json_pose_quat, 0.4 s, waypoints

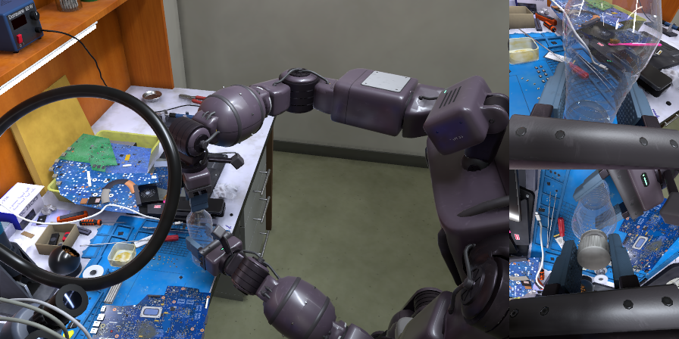R 746 -33 209, 0 -1 -100, -58 82 -1, 32. L 749 -36 80, 85 -52 1, -52 -85 0, 52. Camera 441 698 883, 18 -78 -60, -98 -21 -1
{"right": {"position": [0.746, -0.033, 0.209], "rotation": [0.001, 0.303, -0.953, 0.006], "gripper": 0.032}, "left": {"position": [0.749, -0.036, 0.080], "rotation": [0.192, 0.678, -0.190, 0.684], "gripper": 0.052}}

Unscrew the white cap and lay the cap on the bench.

{"right": {"position": [0.747, -0.061, 0.235], "rotation": [-0.003, 0.288, -0.958, 0.007], "gripper": 0.000}, "left": {"rotation": [0.191, 0.678, -0.191, 0.683], "gripper": 0.047}}
